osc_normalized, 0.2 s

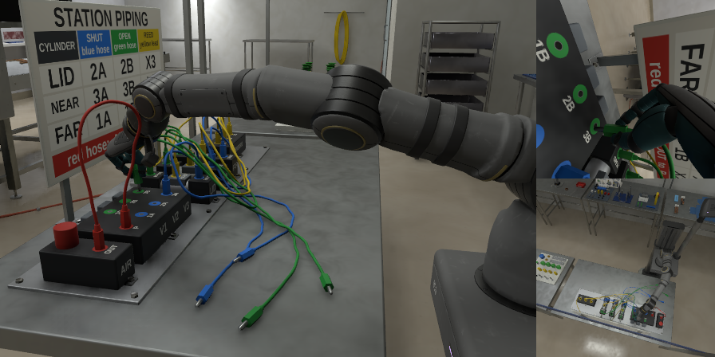R 714 -178 87, -1 -57 -82, 100 -2 0, 2, tips 10 28 105, 14 48 107, 6 38 53. Base. Camera 298 604 357, 19 -93 -31, -98 -20 0

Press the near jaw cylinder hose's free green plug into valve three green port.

[0.000, 0.000, 0.000, 0.000, 0.000, 0.000, 1.00, -0.001, 0.032, -0.013, 0.007, -0.030, -0.018, 0.000, 0.000, 0.000, 0.000, 0.000, 0.000]
